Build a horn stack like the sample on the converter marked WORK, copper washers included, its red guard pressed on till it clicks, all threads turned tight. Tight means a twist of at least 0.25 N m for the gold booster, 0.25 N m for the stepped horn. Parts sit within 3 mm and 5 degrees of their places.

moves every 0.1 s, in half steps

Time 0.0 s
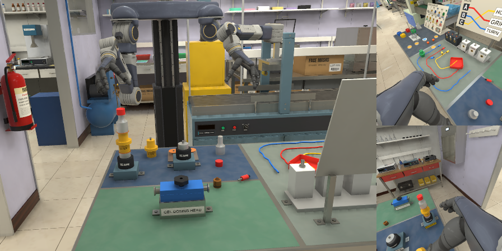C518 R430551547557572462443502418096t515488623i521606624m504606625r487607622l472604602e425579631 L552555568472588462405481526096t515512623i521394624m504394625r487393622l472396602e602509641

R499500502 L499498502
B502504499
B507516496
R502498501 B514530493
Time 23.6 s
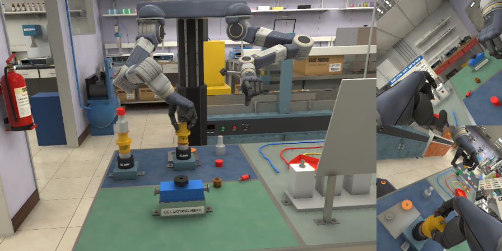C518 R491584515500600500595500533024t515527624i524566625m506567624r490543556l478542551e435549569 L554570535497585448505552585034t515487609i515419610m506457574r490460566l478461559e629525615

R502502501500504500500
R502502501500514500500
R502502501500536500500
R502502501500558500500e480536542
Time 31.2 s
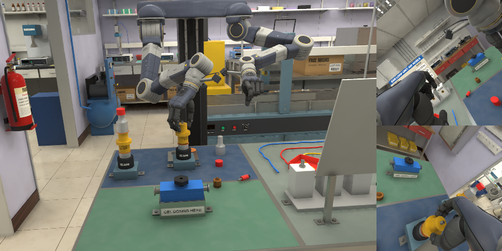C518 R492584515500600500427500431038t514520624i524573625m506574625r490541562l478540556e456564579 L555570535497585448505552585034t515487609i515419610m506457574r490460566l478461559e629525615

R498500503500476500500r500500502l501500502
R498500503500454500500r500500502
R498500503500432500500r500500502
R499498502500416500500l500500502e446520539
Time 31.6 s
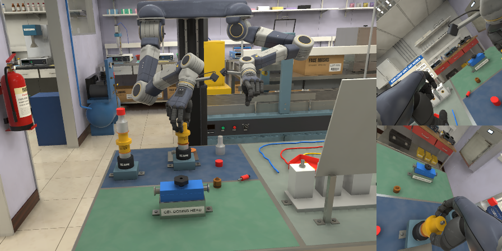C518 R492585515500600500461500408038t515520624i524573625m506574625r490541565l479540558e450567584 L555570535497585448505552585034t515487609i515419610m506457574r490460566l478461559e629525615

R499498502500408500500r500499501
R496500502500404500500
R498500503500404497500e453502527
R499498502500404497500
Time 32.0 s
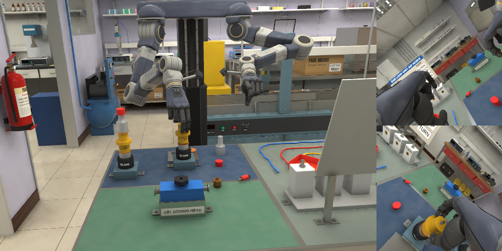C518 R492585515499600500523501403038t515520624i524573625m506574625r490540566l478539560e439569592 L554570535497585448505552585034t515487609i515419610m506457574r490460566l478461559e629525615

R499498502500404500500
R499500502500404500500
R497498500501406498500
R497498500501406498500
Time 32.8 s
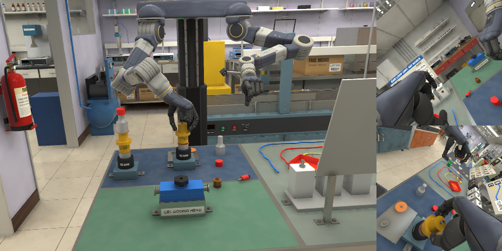C518 R492585515500600500598500522038t515520624i524573625m506574625r490540566l478539560e431552573 L554570535497585448505552585034t515487609i515419610m506457574r490460566l478461559e629525615

R500496503500404500500
R500498503500404500500
R500498503500412500500t500505500i500496500m500495500
R500496503500424500500
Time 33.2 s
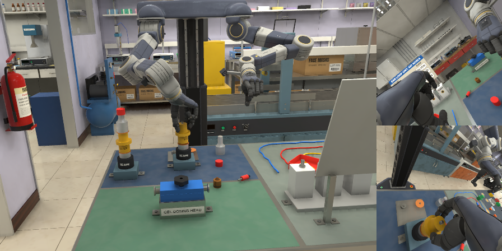C518 R492585515500600500561500579034t515523624i524571625m506571625r490540566l478539560e443538559 L554570535497585448505552585034t515487609i515419610m506457574r490460566l478461559e629525615

R498498503500444500500i500496500m500495500
R498498503500468500500t500504500i500496500m500496500
Rt500499500i500498500m500499500e509482492
R499500502498504499500t501509498i500497499m500497498r500500499l501500499
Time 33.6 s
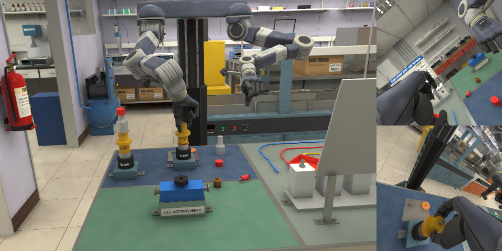C518 R492584515500600500544500590029t515524624i524568625m506567625r490540566l478539560e450532556 L554570535497585448505552585034t515487609i515419610m506457574r490460566l478461559e629525615

R498500503498524499500t502522494i499492498m500491497r500500497l501500497
R499500504500546500500t503532488i498485495m499485494
R499500504500568500500r500500497l500500497
R499500504500584500500t504532488i498484495m499485494r500500497
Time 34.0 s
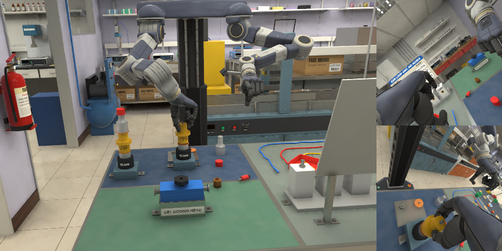C518 R492585515500600500576500565024t514527624i524567625m505565624r490540562l479540556e441539560 L554570535497585448505552585034t515487609i515419610m506457574r490460566l478461559e629525615

R500498503500592500500t504531489i498485496m500486495l501500498
R500500503500596500500t505529490i498486496m500487495r500500497l501501498
R500500503498598499500t505525492i498489497m500489496l500501498e459562569
R500500503498596499500t505520494i498491498m500491497r500501497l500500498
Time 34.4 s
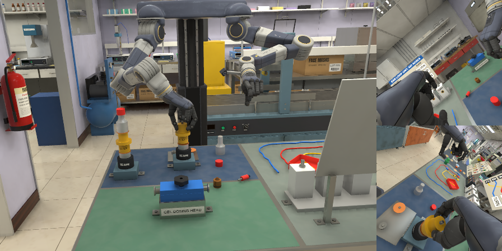C518 R492585515500600500600500498024t514527624i524566625m506565625r490540559l479540554e430553574 L554570535497585448505552585034t515487609i515419610m506457574r490460566l478461559e629525616

R500500503500596500500t504516496i498493499m500493498l500500498
R502500504500596500500t504513496i499494498m500495498r500501498l500501498
R502500504500596500500t503511497i499495498
R502500504500596500500t503511498i499495499m500496499r500501499
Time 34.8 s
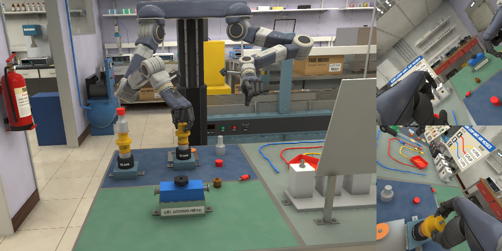C518 R492585515500600500573500431025t514526624i524567625m506566625r490541557l478541551e430564588 L554570535497585448505552585034t515487609i515419610m506457574r490460566l478461559e629525615

R503500502500596500500t503516496i499493498m500493498r500502499
R503500502500594503500t504524493i498489497m500490496
R503500502500594503500
R502500501499596502500t505523493m500490496e541498476
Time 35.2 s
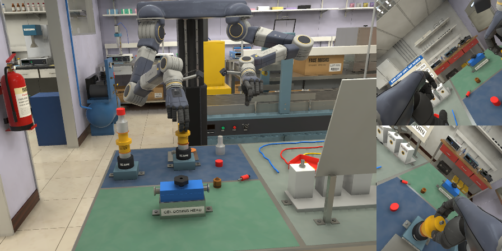C518 R492585515501600500509500400024t513526624i523566625m506565625r490543556l478541551e439569592 L554570535497585448505552585034t515487609i515419610m506457574r490460566l478461559e629525615

R502500501499596502500
R502500501500596503500t505521494m500491497
R502500501500590503500i499490498
R502498501500578503500t505520494i499491498
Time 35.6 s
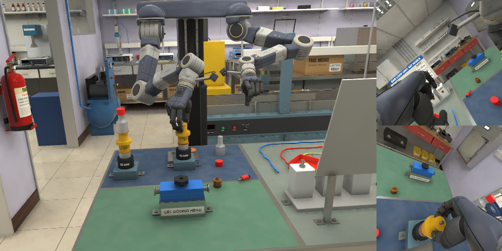C518 R492585515500600500443500418025t514526624i524566625m506566625r490543556l478541551e450566584 L554570535497585448505552585034t515487609i515419610m506457574r490460566l478461559e629525615

R502498501502556501500t503510498i499495499m500495499e538476464
R502500501502532501500t501500500i499500500m500499500
Rt500499500i500502500m500501500
R502500501502496501500t501498500i500503500m500503500
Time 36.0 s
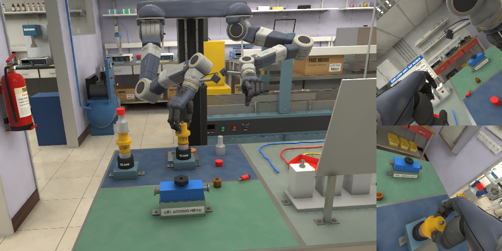C518 R492585515500600500427500432028t513524624i523568625m505567625r490543556l478541551e455563579 L554570535497585448505552585034t515487609i515419610m506457574r490460566l478461559e629525615

R500500503502478501500t501497500i500504500m500504500
R499500502500454500500t501495500i500505500m500505500r500499502l500499501
R498500503500432500500t501496500i500503500m501505500r500497503l500499504
R498498503500416500500t501498500m501503500r500498506l500499503e446520539
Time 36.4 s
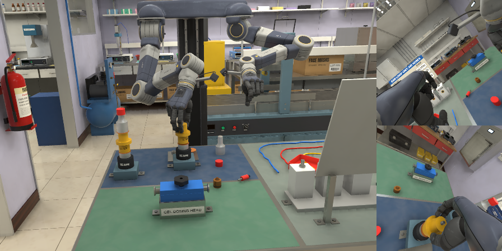C518 R492585515500600501461500408038t514520624i523573625m506573626r490540559l478540554e449566584 L555570535497585448505552585034t515487609i515419610m506457574r490460566l478461559e629525615

R498498503500408500500i500501500r500499504l501499505
R498500503500404500500l501499504
R499500502498404499500r500500502l501499504e452500526
R499498502498404499500l500500502
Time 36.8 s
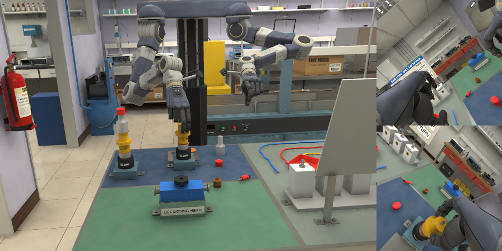C518 R492585515499600500532500405039t515520624i523574625m506574626r490540563l479539559e438569591 L554570535497585448505552585034t515487609i515419610m506457574r490460566l478461559e629525615

R497498500500404500500r500500502
R497500500501404498500r500500502l500500501
R497500500501404498500
R497498500501404498500r500500502
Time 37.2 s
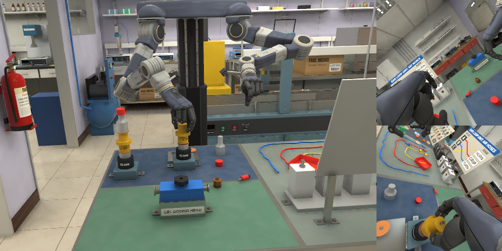C518 R492585515499600500587500451039t515520624i523574625m506574626r490540565l479539560e430563587 L554570535497585448505552585034t515487609i515419610m506457574r490460566l478461559e629525615

R499498502501404498500
R500498503501404498500
R500498503501404498500
R499498502500404500500
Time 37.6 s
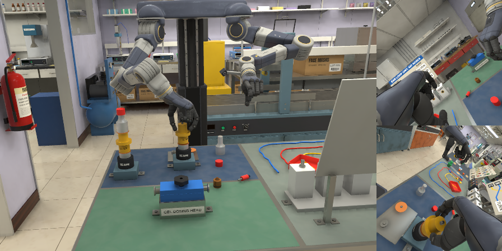C518 R492585515500600500599500513039t515520624i523574625m506574626r491540566l479539560e431551573 L554570535497585448505552585034t515487609i515419610m506457574r490460566l478461559e629525615

R499498502500404500500
R500498503500406500500
R500496503500412500500t500505500i500495500m500494500
R500496503500424500500
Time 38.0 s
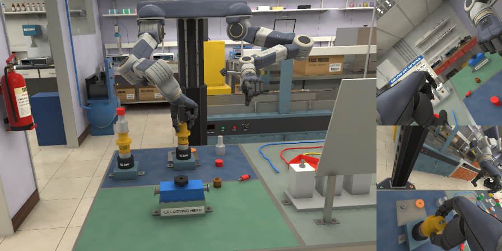C518 R492585515500600500561500579034t515522624i523571626m506571626r491540566l479539560e443538559 L554570535497585448505552585034t515487609i515419610m506457574r490460566l478461559e629525615

R500498503500444500500t500505500i500495500m500494500
R499498502500468500500t500499500m500499500
R498500503499486502500t501508498i500497499m500497498r500500499l500500499
Rt501518495i499492497m499492496r500500497l500500497
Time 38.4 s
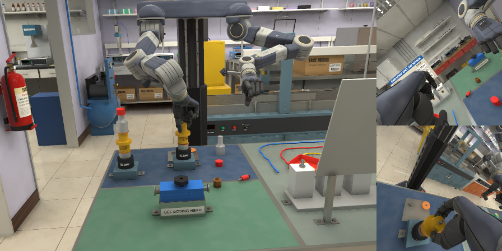C518 R492585515500600500542500591027t515525624i524568625m506567625r491540566l479539559e450532556 L554570535497585448505552585034t515487609i515419610m506457574r490460566l478461559e629525615

Rt502528491i498487496m499488495l501500497
R498498503t503527491i498487496m499488496r500500497
Rt503528490i499485496m500487495r500500497l501501497
Rt504528490
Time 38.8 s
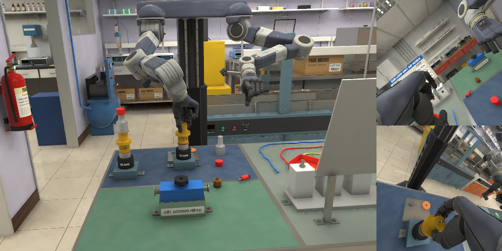C518 R492585515500600500542500591024t515527624i524567625m506566624r491540562l479540555e450532556 L554570535497585448505552585034t515487609i515419610m506457574r490460566l478461559e629525616

Rr499500497l500500498
R498498506t503527490r499500497l500500498
Rt503525491i498487496m499489496l500500498e497494498
Rt503524492i498488496m499490496r500501498l500501498
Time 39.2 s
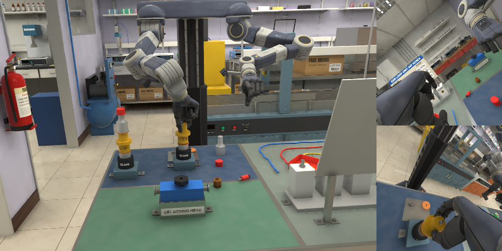C518 R492585515500600500542500591024t515527624i524567625m506565624r490540559l479540553e450532556 L554571535497585448505552585034t515487609i515419610m506457574r490460566l478461559e629525616

R496498505t503522493i498489497m500491497r500501498
Rt503520494i498490497m500492497l500501499
Rt502519494r500501499l500501499
R496498505500504500500t502518495i499491498
R496498505500514500500m500493498r500502499
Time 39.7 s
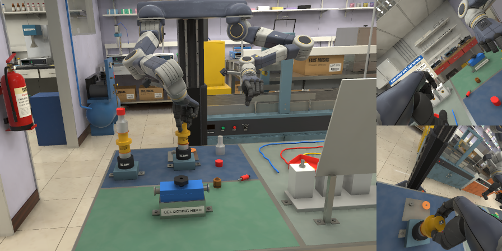C518 R492585515500600500544500590025t514526624i523567625m506565624r490541557l478541551e449532556 L555570535497585448505552585034t515487609i515419610m506457574r490460566l478461559e629525615

R498500503500536500500t503520494i499490497m500492497
R498500503498558499500t504520494
R496500505498576499500
R496500505500590500500t505522493m500491497e437558552
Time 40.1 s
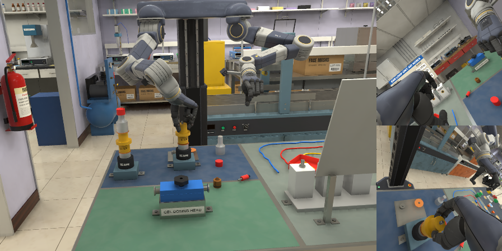C518 R492585515500600500570501572025t513526624i524566625m506566625r490543556l478541551e439540561 L554570535497585448505552585034t515487609i515419610m506457574r490460566l478461559e629525615

R499500504501596498500t505523493i499489497m500490497
R499500504500596500500t506524493
R498500506500598500500
R498500506498598499500e477556571
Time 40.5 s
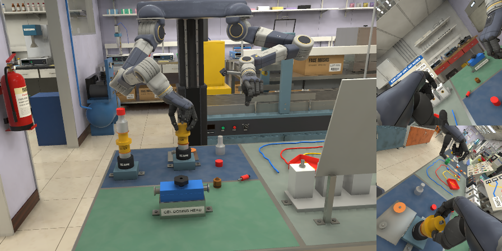C518 R492585515499600500600501498025t513527624i524566625m506566625r490543556l478541551e429554576 L554570535497585448505552585034t515487609i515419610m506457574r490460566l478461559e629525616

R501500506500596500500t506521494i498490497m499490496
R501500506500596500500t506519494m499491496
R501500506500596500500t506517495i498491498m500492497
R501500506500596500500
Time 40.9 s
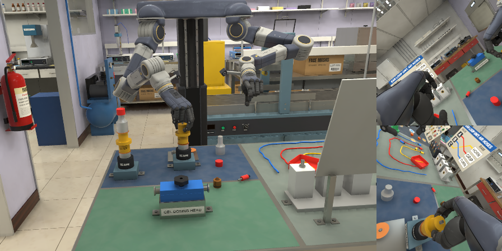C518 R491585515500600501573500432025t515527624i523567625m506566625r490543556l478541551e430564589 L554570535497585448505552585034t515487609i515419610m506457574r490460566l478461559e629525615

R503500505500596500500t505519495i499489497m500491497
R503500505499596502500t504519494
R503500505499596502500
R505500504500596500500e543494468
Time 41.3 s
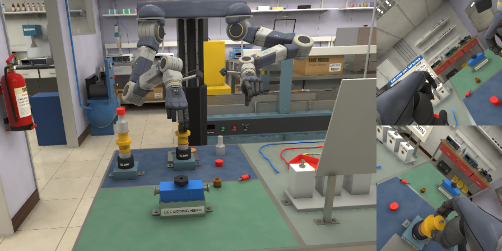C518 R491585515500600500508500400025t515527624i524567625m506566625r490543556l478541551e439569591 L554570535497585448505552585034t515487609i515419610m506457574r490460566l478461559e629525615

R503500502500596500500
R503500502499594502500
R503498502500584503500t504521494i498489497
R504498501500568503500t503516496i498491498m500493498
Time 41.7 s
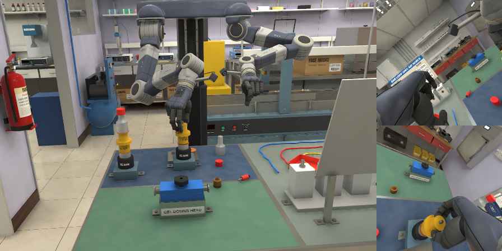C518 R491585515500600500443500418025t515527624i524567625m506566625r490543556l478541551e450565582 L554570535497585448505552585034t515487609i515419610m506457574r490460566l478461559e629525615

R503498502500544500500t501505499i500497499m500498499
R502498501500522500500t501499500i501501500m500501500
R502500501500504500500t501498500i500502500m500502500
R502498501500488500500t501497500i500503500m500503500
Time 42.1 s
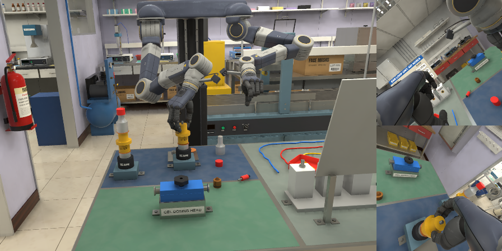C518 R492585515500600500427500432029t514524624i524569625m506568625r490543556l478541551e455564579 L554570535497585448505552585034t515487609i515419610m506457574r490460566l478461559e629525615

R500498503500464500500t501496500i500504500m500504500e473506509
R499500502500442500500i500504500m500505500r500500503l500499501
R498500503500424500500r500499504l501498505
R498500503500410500500i500501500r500498507l500499504
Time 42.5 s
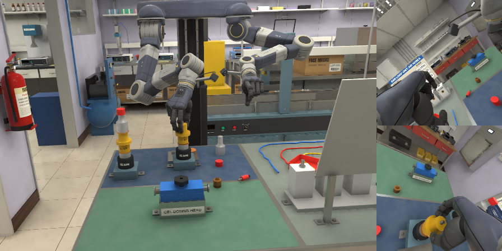C518 R492585515500600500461500408037t515521624i524573625m506573625r490542559l478540553e446567584 L555570535497585448505552585034t515487609i515419610m506457574r490460566l478461559e629525615

R498500503500406500500l500499503e445512541
R499498502498404499500r500501503l500500502
R499498502498404499500r500500502
R499498502500404500500r500500502l500500502
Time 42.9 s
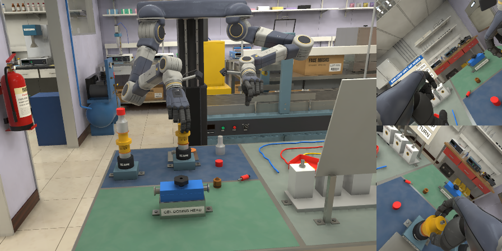C518 R492585515500600500532500405038t515521624i524574625m506574625r490541564l478540557e436568592 L554570535497585448505552585034t515487609i515419610m506457574r490460566l478461559e629525615

R497500500501404498500
R497500500501404498500r500499501l500500502
R497498500501406498500
R499498502501406498500l501500501
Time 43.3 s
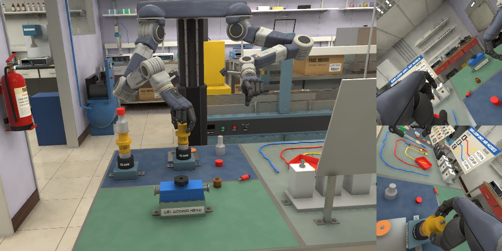C518 R492585515499600500587501451038t515521624i524574625m506574625r490540566l478540559e428561585 L554570535497585448505552585034t515487609i515419610m506457574r490460566l478461559e629525615

R499498502501404498500
R500498500501404498500
R502498501500404500500e525434426
R500498503498404499500
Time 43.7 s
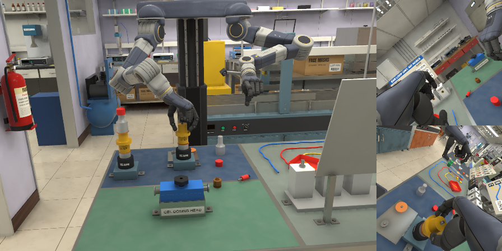C518 R492585515499600500598501522038t515521624i524574625m506574625r490540566l479539559e431549571 L554570535497585448505552585034t515487609i515419610m506457574r490460566l478461559e629525615

R499498502500404500500
R500498503500406500500t500503500i500496500m500496500
R500496503500418500500t500504500i500495500m500495500
R500498503500432500500i500495500m500495500
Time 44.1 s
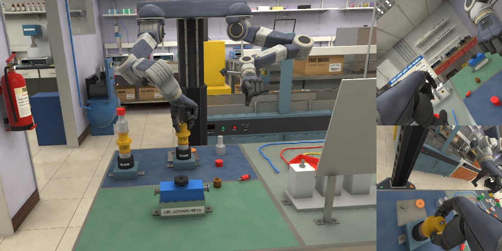C518 R492585515500600500561500579033t515523624i524570625m506571625r490540566l479539559e444536558 L554570535497585448505552585034t515487609i515419610m506457574r490460566l478461559e629525615

R499498502500456500500t500503500i500495500m500495500
R498498503500480500500t500502500i500499500m500499500
R498498503500498500500t501513497i499495498m500495498r500501498l500500499
R498498503500512500500t502525492i498489496m500490495r500500497l500500497
